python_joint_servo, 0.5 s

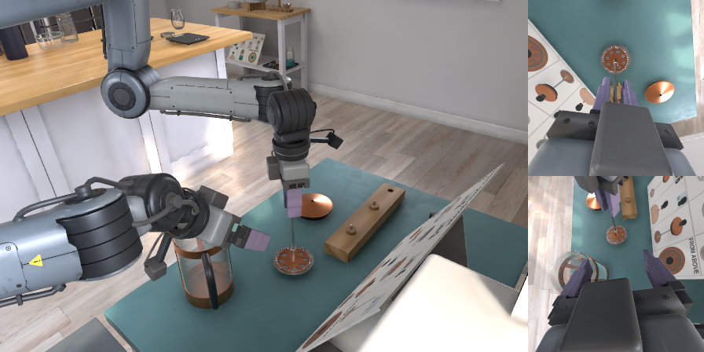R joints 0 29 -51 113 -34 -36 21, 276 56 214, 18 68 -71, 97 -26 0, 94. L joints -14 -7 12 108 -61 -95 -103, 319 216 159, 0 1 -100, -50 87 0, 22. Torso joints 671. Base. Camera 528 -390 636, -34 77 -53, 93 37 -6
right.servo_j([0.008, 0.504, -0.890, 1.968, -0.596, -0.634, 0.367])
right.gripper.move(0.094)
left.servo_j([-0.242, -0.126, 0.203, 1.877, -1.061, -1.659, -1.792])
left.gripper.move(0.022)
torso.move(0.671)
base.move(0.000, 0.000, 0.000)

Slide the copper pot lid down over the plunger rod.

right.servo_j([0.007, 0.504, -0.891, 1.967, -0.594, -0.634, 0.366])
left.servo_j([-0.308, -0.147, 0.132, 2.044, -0.656, -1.747, -1.068])
